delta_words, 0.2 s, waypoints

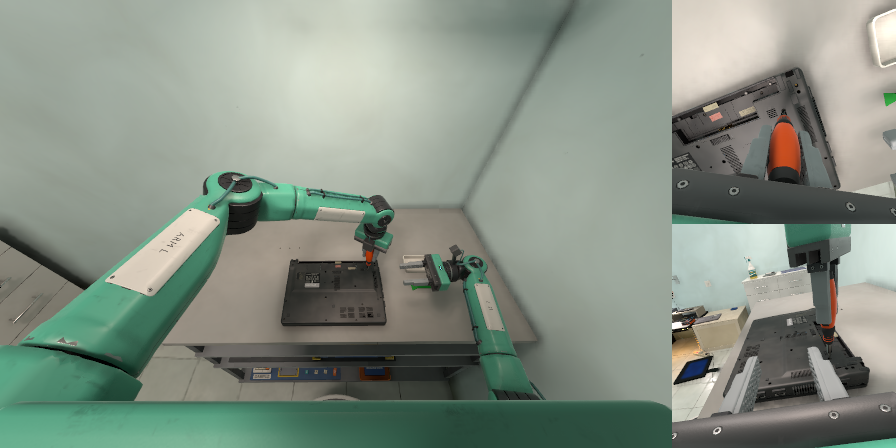R 226 641 391, -99 12 -1, -1 0 100, 50. L 117 634 461, 0 100 0, 86 0 -52, 26. Base. Head 0 46. Camera 760, 0 72 69, 100 0 0

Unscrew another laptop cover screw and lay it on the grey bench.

R away 1 tipaway 0 L down 5 ccw 30 close 26 B500500500
